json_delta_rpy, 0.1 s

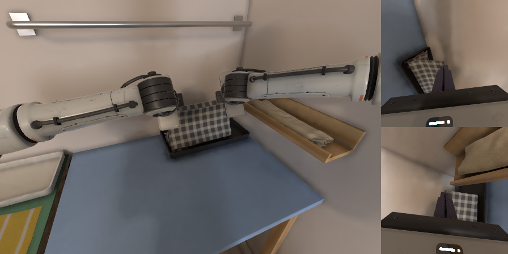R 750 -134 179, 87 -11 -48, -49 -19 -85, 3. L 668 68 182, 86 3 -51, 49 20 85, 2. Base. Head 0 32. Camera 160 0 427, 85 0 -53, 0 -100 0

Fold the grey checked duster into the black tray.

{"right": {"position": {"x": 3.6, "y": 1.1, "z": -1.4}, "rotation": {"roll": -0.1, "pitch": 0.1, "yaw": 0.0}, "grip": 0.01}, "left": {"position": {"x": 3.2, "y": 1.4, "z": -1.8}, "rotation": {"roll": -0.2, "pitch": 0.2, "yaw": 0.0}, "grip": 0.00}}
